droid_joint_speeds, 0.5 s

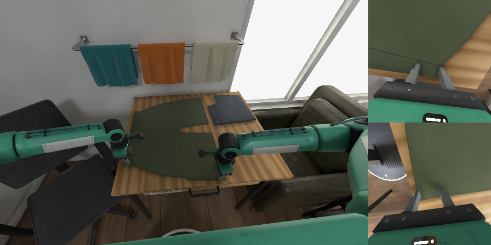R joints 73 50 -104 125 64 -76 -10, 413 -197 819, 1 -1 -100, 100 0 1, 50. L joints 78 47 -104 107 75 -71 -28, 528 229 818, 0 0 -100, -100 2 0, 50. Torso joints 657. Base. Head -6 46. Camera 135 -8 1449, 69 -7 -72, -10 -99 0

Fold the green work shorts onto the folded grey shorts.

[-0.02, -0.01, -0.01, -0.02, -0.02, 0.02, 0.00, 0.54, -0.02, -0.01, 0.00, -0.02, -0.01, 0.01, -0.01, 0.54, 0.000, 0.000, 0.000, 0.000, 0.00, 0.00]
